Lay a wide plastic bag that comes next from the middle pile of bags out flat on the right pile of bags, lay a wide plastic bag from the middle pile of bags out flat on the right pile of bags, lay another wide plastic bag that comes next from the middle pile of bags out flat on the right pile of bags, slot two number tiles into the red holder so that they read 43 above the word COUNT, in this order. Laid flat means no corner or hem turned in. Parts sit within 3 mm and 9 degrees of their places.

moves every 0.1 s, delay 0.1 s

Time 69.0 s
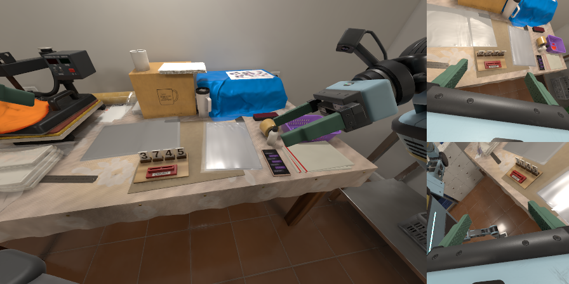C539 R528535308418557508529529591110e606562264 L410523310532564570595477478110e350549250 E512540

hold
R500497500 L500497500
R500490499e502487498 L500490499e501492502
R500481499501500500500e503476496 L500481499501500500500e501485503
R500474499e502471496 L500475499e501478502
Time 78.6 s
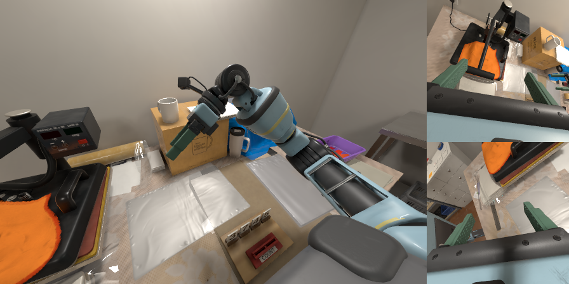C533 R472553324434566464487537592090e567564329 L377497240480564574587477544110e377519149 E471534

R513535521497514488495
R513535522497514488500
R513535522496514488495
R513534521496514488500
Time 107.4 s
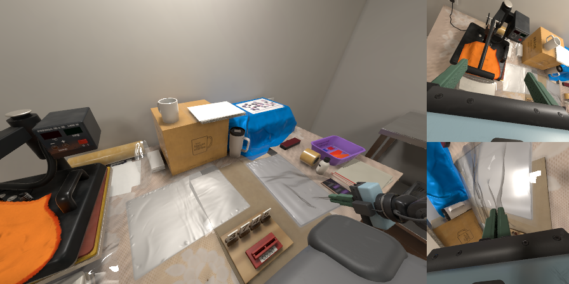C533 R602611327474567569524574437003e633555215 L377497241480564574587477544110e377519149 E471534

R504530491509500503500e502488501
R502529493509500504500e506487512
R501524496507500503500e513474533
R502520499505501502500e514474540
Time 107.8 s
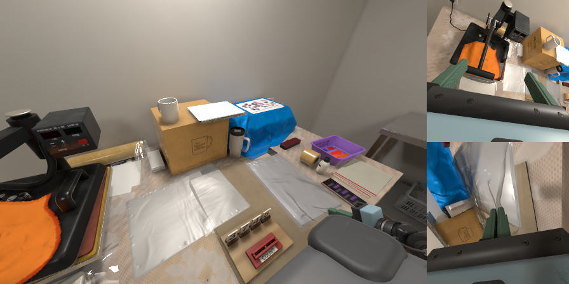C533 R603624323470556577520583447003e636547222 L377497240480564574587477544110e377518149 E471534

R501514501504500502500e508489528
R501508501503500501500e503499515
R500503501e501501507
Re501499502
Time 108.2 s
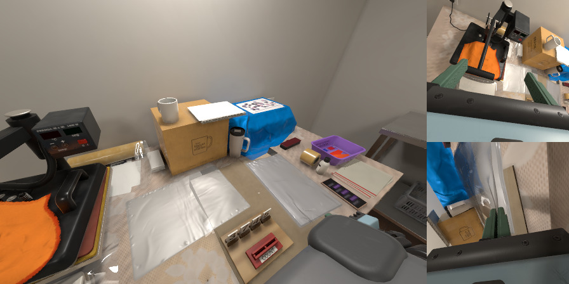C533 R603629323469552580519586452003e639544230 L377497241480564574587477544110e377519149 E471534

hold
R500501500
hold
hold
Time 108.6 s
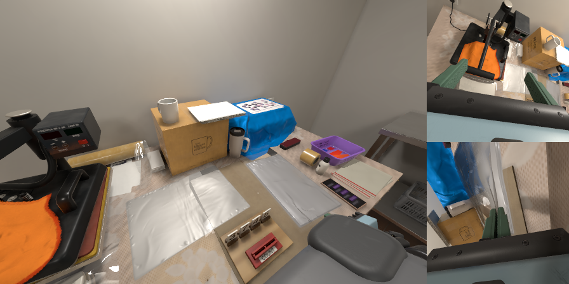C533 R603630323469552580519586452003e639545231 L376497241479564574587477544110e377519149 E471534

R500500500500500500520
hold
hold
hold
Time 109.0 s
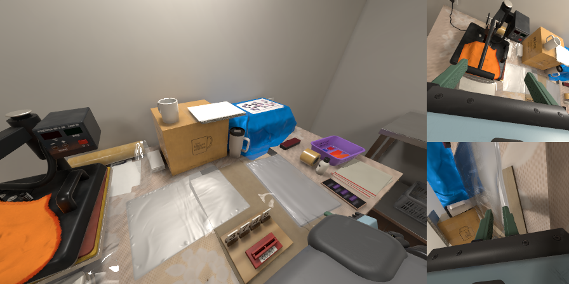C533 R603630323469552580519586452023e639545231 L376497241480564574587477544110e377519149 E471534

hold
R501499497
R502499493
R504497488
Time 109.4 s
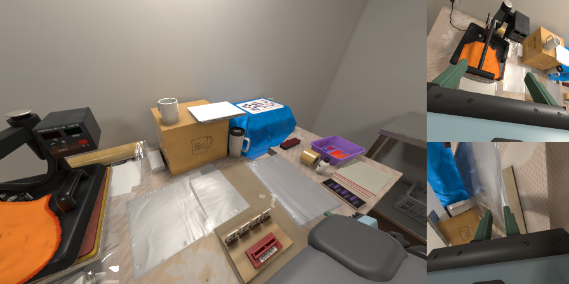C533 R604630322469552580519586452023e639543231 L376497241479564574587477544110e377519149 E471534

R507493484499500500503
R506483486497500499500e497467499
R502472492495499497507e494457504
R494470504493497496500e494457514
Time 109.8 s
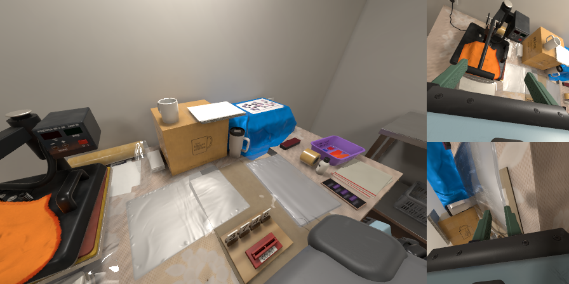C533 R606624317470555578520584449032e637529231 L377497241479564574587477544110e377519149 E471534

R486474514491495495507e494462526
R479483522490492494500e494465543
R475492525489490493500e492469557
R474497526490490493508e489474560
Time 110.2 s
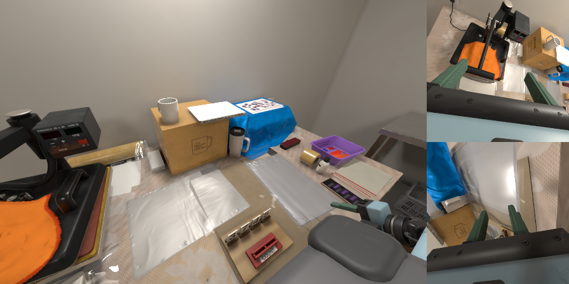C533 R599614323468567567532574441040e634513248 L377497240479564574587477544110e377518149 E471534

R475497525491491493500e484477557
R476497525491491493507e479479553
R476496525491491494500
R477496525491491494500
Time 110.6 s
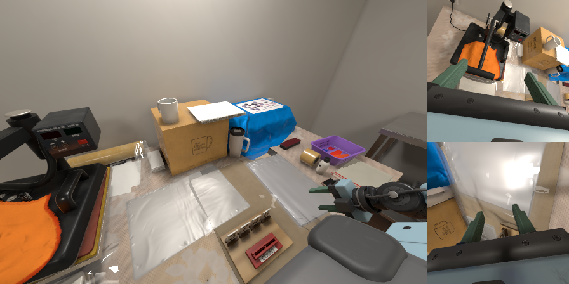C533 R588612335468580551548560437055e626504272 L377497241479564574587477544110e377518149 E471534

R476496526491490493506
R474496527490489493500
R471496527490488493500
R469497524492486494500
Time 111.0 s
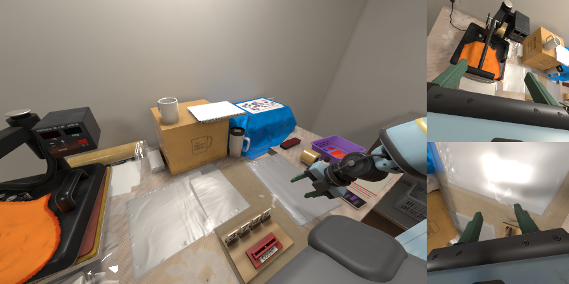C533 R577611346470589533564545437061e611498291 L377497240479564574587477544110e378518149 E471534

R466500519495485495500
R464503512498484497500
R462505508499482498500
R461505507500481498500
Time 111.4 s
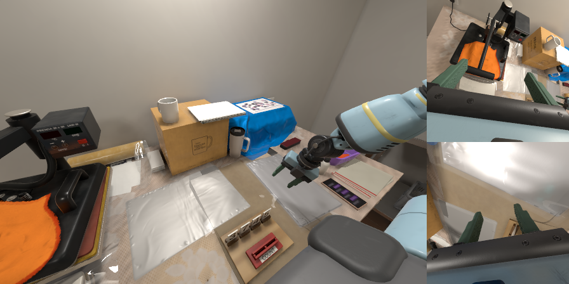C533 R562611353470593520580536451061e601500303 L377497240479564574587477544110e378518149 E471534

R462505507500482498500
R462505506500482499500
R462505506500482499500
R462506506500481499500
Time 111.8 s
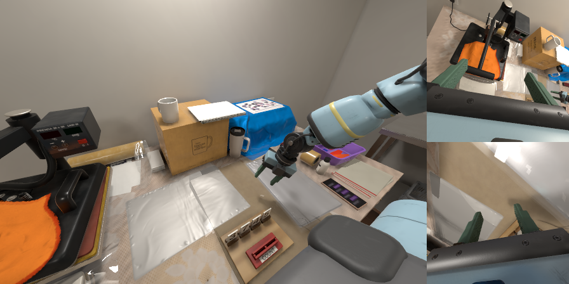C533 R545614356468594511591533475061e593505312 L377497240479564574587477544110e378518149 E471534

R462506506500481499500
R462506506500482499500
R462505506500482498500
R462506507500482498500
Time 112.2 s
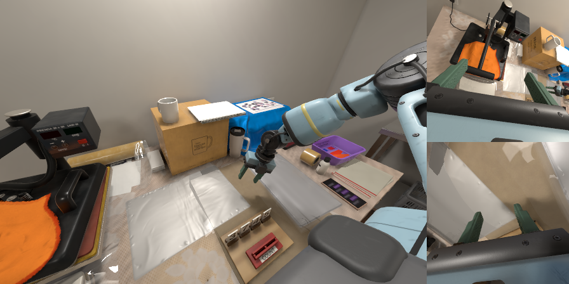C533 R528616359469595501595531502061e582511320 L377497240479564574587477544110e377518149 E471534

R462506507500482499500e478522516
R463506506500481499500e483527515
R464506507501482499500e482529514
R464506507501482499500e479528512
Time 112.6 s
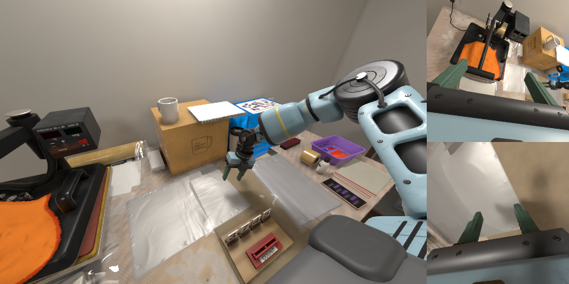C533 R512619362473596493592528528061e573522327 L377497241479564574587477544110e377519149 E471534

R466508505500484498500e474527511
R472512503500487499500
R479516501500491500500
R487519500500496500500
